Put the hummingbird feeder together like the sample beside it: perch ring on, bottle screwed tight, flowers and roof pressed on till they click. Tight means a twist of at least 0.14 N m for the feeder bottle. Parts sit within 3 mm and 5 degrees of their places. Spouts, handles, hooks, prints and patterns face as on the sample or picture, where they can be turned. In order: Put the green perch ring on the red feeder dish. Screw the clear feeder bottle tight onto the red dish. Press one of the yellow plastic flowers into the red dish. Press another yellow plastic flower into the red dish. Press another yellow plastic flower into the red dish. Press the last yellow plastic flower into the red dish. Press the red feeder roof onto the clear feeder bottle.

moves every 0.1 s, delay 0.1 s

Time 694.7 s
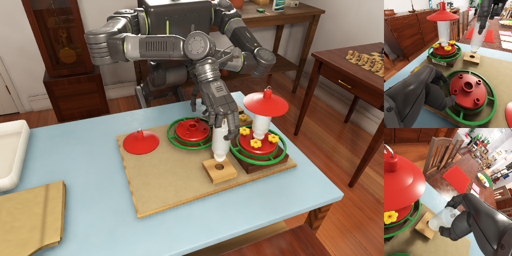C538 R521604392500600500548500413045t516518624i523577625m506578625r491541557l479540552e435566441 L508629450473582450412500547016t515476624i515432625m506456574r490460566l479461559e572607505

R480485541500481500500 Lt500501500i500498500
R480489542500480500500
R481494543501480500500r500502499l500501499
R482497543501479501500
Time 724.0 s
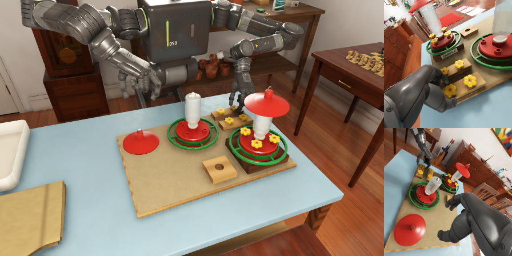C538 R463592414500600499600500500063t515508624i524585626m507585626r490540566l478539559e383549464 L544638470476597491464500593026t515482625i515425626m507457574r490460566l479460559e611592545

Lt500495500i500506500
hold
Lt500495500i500506500
Lt500495500i500506500
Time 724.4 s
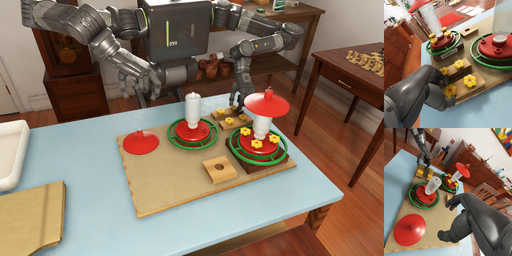C538 R463592414500600499600500500063t515508624i524585626m507585626r490540566l478539559e383549464 L544638470476597491464500593020t515478625i515429626m507457574r490460566l479460559e611592545

Lt500496499i501505499
Lt501488497i502513496m500500498r500499498l500500499
Lt501480494i503521493m500500497r500500497l500500497
Lt502477493i503522492m500500497r500500497
Lt502477493i503522493m500500497r500500497l501500498
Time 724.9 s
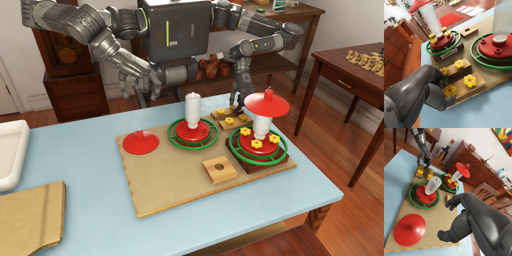C538 R463592414500600499600500500063t515508624i524585626m507585626r490540566l478539559e383549464 L544638470476597491464500593017t516476624i516433625m507457572r490460564l479460558e611592545

Lt501481495i502519494m500500497r500500497l501499498
Lt501488497i501512497m500500497r500500497l500499498
Lt501490498i501510498m500500497r500500497l500500498
Lm500500497r500499497l500500498
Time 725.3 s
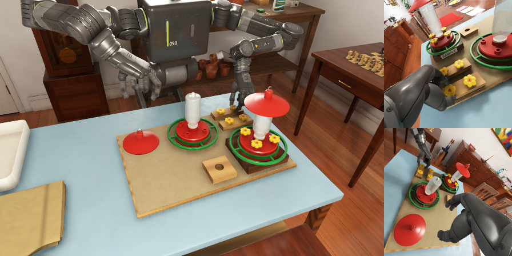C538 R463592414500600499600500500063t515508624i524585626m507585626r490540566l478539559e383549464 L544638470476597491464500593017t516476624i515433625m507457569r490460561l479460555e611592545

Lt500490498m500500497l500499498
L500494501m500500497r500499498l500499498
L500487501
L498479500500498500500m500499498r499499499l500499499
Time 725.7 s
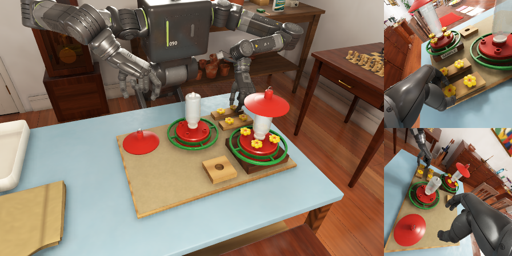C538 R463592414500600499600500500063t515508624i524585626m507585626r490540566l478539559e383549464 L544638470476597491464500593017t515476624i515432625m507457565r490459558l479459552e611592545

L493472498500494500500
L486473494499489500500
L480483490500484500500m500499500r500498499e482496458
L476494487500481500500e473501450
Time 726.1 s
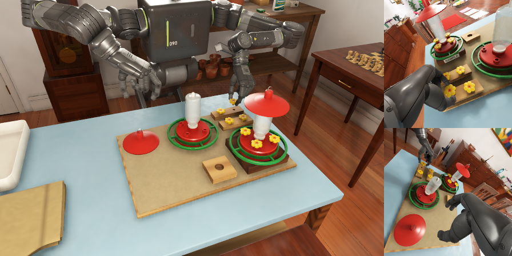C538 R463592414500600499600500500063t515508624i524585626m507585626r490540566l478539559e383549464 L542629469477597489457500590018t515476624i515432625m507456563r490458557l478458551e609589539

L474498486500479500500e468503448
L473498487500478500500
L474497487500478499500
L474498487500478499500e460493455
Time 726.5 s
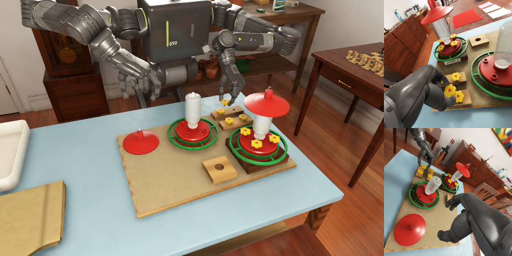C538 R463592414500600499600500500063t515508624i524585626m507585626r490540566l478539559e383549464 L534627464479597484438500579018t515476624i515432625m507455563r490457556l478458551e598590521

L474499487500479500500e461481459
L475498487500479500500e460473463
L474498487500479500500e458475466
L475497487500479500500e456475470
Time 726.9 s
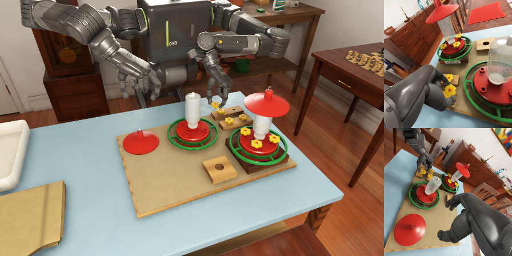C538 R463592414500600499600500500063t515508624i524585626m507585626r490540566l478539559e383549464 L522627458486597479416500555018t515476624i515432625m507455563r490457556l478458551e583585505

L474498486500478500500e454475473
L476497486499479500500t501488498i501512497e456481478
L477497488499480500500t501486497i501514496e457489482
L482498491500485500500t501484496i502516495e467495488
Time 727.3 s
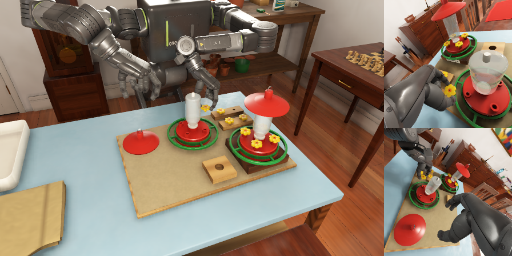C538 R463592414500600499600500500063t515508624i524585626m507585626r490540566l478539559e383549464 L513627452493597476404500529018t515476624i515432625m507455563r490457556l478458551e566576494

L490498496500492500500t502481495i503518495
Lt502479494i503520494
hold
hold
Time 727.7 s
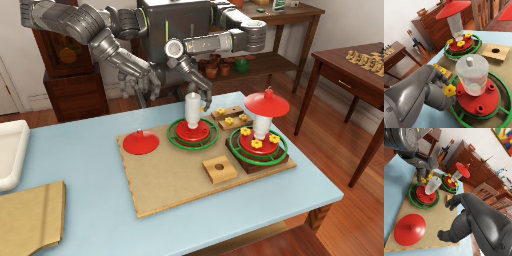C538 R462592414500600499600500500063t515508624i524585626m507585626r490540566l478539559e383549464 L508626449496597475401500516017t516476624i515433625m507455563r490457556l478458551e557575492

hold
hold
L497502492501504501500t501479494i504521493
L495505484502507501500t501478494i504522493
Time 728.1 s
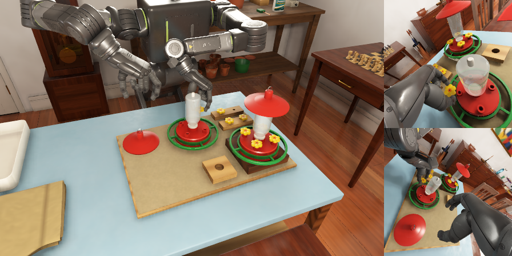C538 R463592414500600499600500500063t515508624i524585626m507585626r490540566l478539559e383549464 L508626449496597475401500516017t516475624i515433625m507455563r490457556l478458551e557575492

L496506485502506501500
L498504494t501478493
L499503500
L500503502
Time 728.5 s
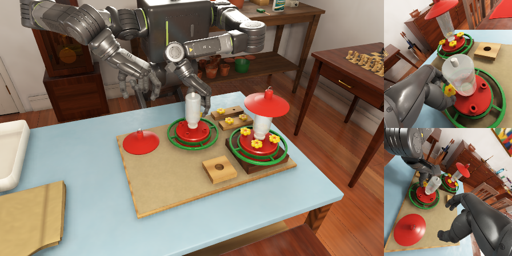C538 R463592414500600499600500500063t515508624i524585626m507585626r490540566l478539559e383549464 L506629444493597477403499522017t516475624i516433625m507455563r490457556l478458551e556575491

L500506501
L501508501
L500509501
L500509502
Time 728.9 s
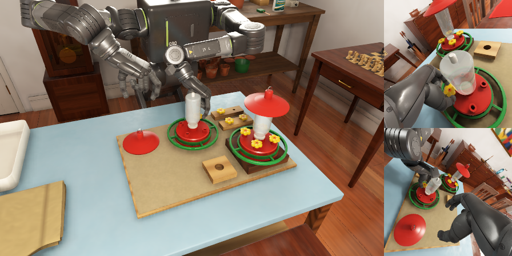C538 R463592414500600499600500500063t515508624i524585626m507585626r490540566l478539559e383549464 L506631444493597477403499522017t516475624i516432625m507455563r490457556l478458551e556577491

L500510502
L500510501
L500508501
L500507501
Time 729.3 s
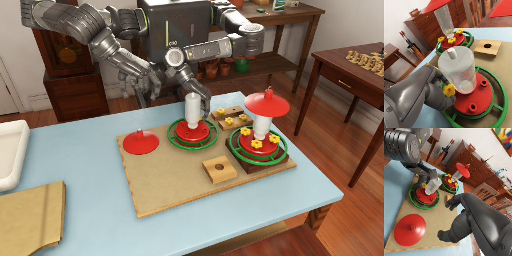C538 R463592414500600499600500500063t515508624i524585626m507585626r490540566l478539559e383549464 L506633444494597476403499522017t516475624i516433625m507455563r490457556l478458551e556578491

L500504501
L500502501
hold
hold
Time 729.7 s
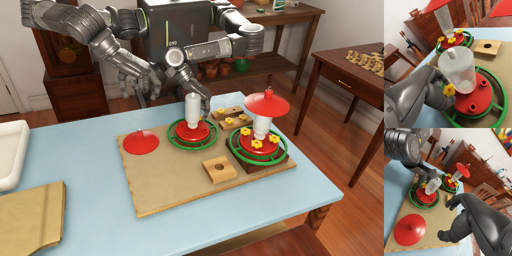C538 R463592414500600499600500500063t515508624i524585626m507585626r490540566l478539559e383549464 L506633444494597477403499522017t516475624i516433625m507455563r490457556l478458551e556578491

hold
Lt501489498i501512497
Lt499500500i500501500
Lt500501500i500499500
Lt500501500i500499500
Lt500502500i500498500
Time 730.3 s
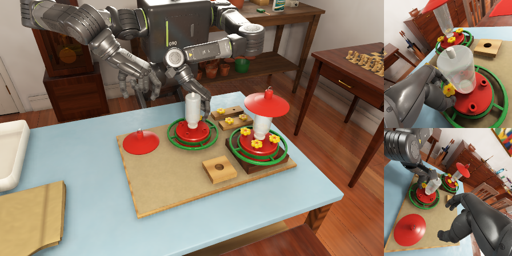C538 R463592414500600499600500500063t515508624i524585626m507585626r490540566l478539559e383549464 L506633444493597477403499522019t516477624i516431625m507455563r490457556l478458551e556578491

R500498502 Lt500502500i500498500
Lt500504500i500495500m500501504r500502504l501502502
Lm500501506r500501503l500501503
Lm500500506r500502506l501502505
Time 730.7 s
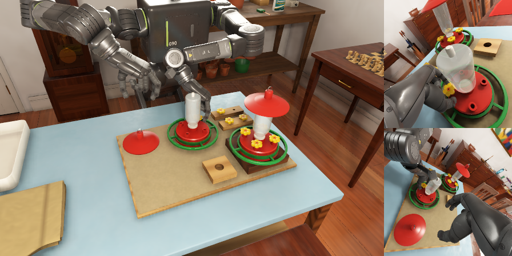C538 R462592414500600499600500500063t515508624i524585626m507585626r490540566l478539559e383549464 L506634445493597477403499522024t515480624i516427625m507456565r490458558l479459552e556579491

Lm499500506r500500504l500501503
L501498501m499501505r500500504
L501497501r500500502l500500502
L501494502m500500502r500500502
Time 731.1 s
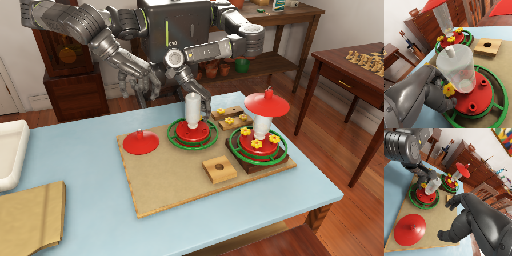C538 R462592414500600499600500500063t515508624i524585626m507585626r490540566l478539559e383549464 L506633444493597477403499522026t515481624i516425625m506457573r490459563l478460556e556579491

L501491502r500500502
L504485504500502500500i499500500l500500502
L510477507500505500500r500501501e513483504
L518477509500509500500r500501501e525477508
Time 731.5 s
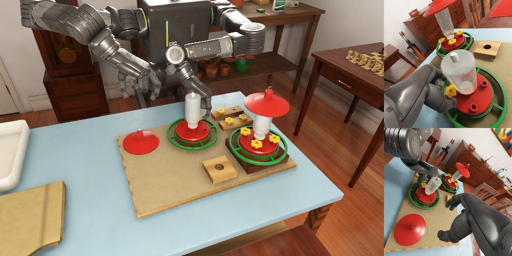C538 R462592414500600499600500500063t515508624i524585626m507585626r490540566l478539559e383549464 L507630445493597477403499524026t515481624i515425625m506456574r490459565l478460559e557577491

L526485509499514500500l501501501e534478513
L531498507500518500500e542487518
L533502506500520500500
L533504506500521501500
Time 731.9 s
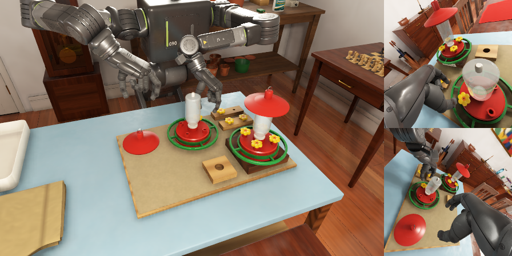C538 R463592414500600499600500500063t515508624i524585626m507585626r490540566l478539559e383549464 L515625447490597478408499539026t515481624i515425625m506456574r490460566l479461560e569570496

L532503507499521501500
L532504507499520500500
L533504506499520500500e539498534
L532504506499520500500e538498537
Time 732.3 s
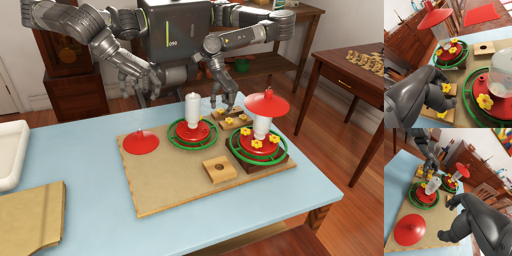C538 R463592414500600499600500500063t515508624i524585626m507585626r490540566l478539559e383549464 L527627449483597481422499562026t515481624i515425625m506456574r490460566l479461560e586569507

L533503506499520501500e536499540
L532504507499520501500
L533504506499520500500
L531504506499520500500
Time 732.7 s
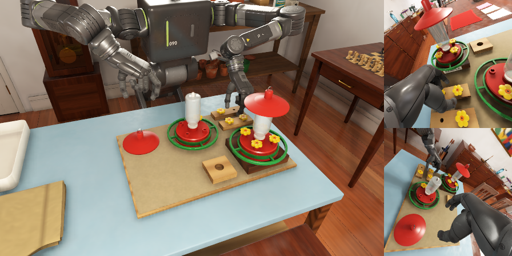C538 R463592414500600499600500500063t515508624i524585626m507585626r490540566l478539559e383549464 L540629452478597486444499583026t515481624i515425625m506456574r490460566l479461560e600569521

L528503505499518500500
L522502504499513500500
L512500503499507500500
hold
